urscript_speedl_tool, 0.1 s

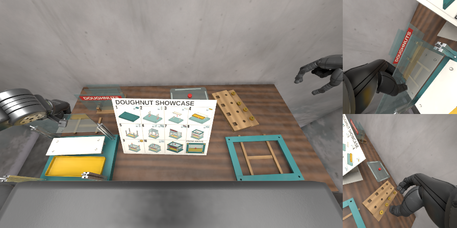R 410 281 274, -1 100 0, -42 0 91, 40, tips 13 13 105, 20 66 105, 6 65 105, -9 34 56, -18 33 50. L -417 432 242, -40 90 -15, -2 -17 -98, 0, tips 14 -30 105, 20 -41 104, 5 -39 103, -9 -36 47, -19 -35 43. Base. Head 0 58. Camera 667, 0 85 52, 100 0 0

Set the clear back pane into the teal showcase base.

speedl(in_tool([0.000, 0.000, 0.000, 0.00, 0.00, 0.00]), a=5) # right
rq_move(129) # right
set_thumb([0.000, 0.000, 0.000]) # right
set_index([0.000, 0.000, 0.000]) # right
set_middle([0.000, 0.000, 0.000]) # right
set_ring([0.000, 0.000, 0.000]) # right
set_little([0.000, 0.000, 0.000]) # right
speedl(in_tool([0.066, -0.030, 0.132, 0.00, 0.00, 0.00]), a=5) # left
rq_move(255) # left
set_thumb([0.000, 0.000, 0.000]) # left
set_index([0.000, 0.000, 0.000]) # left
set_middle([0.000, 0.000, 0.000]) # left
set_ring([0.000, 0.000, 0.000]) # left
set_little([0.000, 0.000, 0.000]) # left
set_base([0.000, 0.000, 0.00])
set_head([0.00, 0.00])
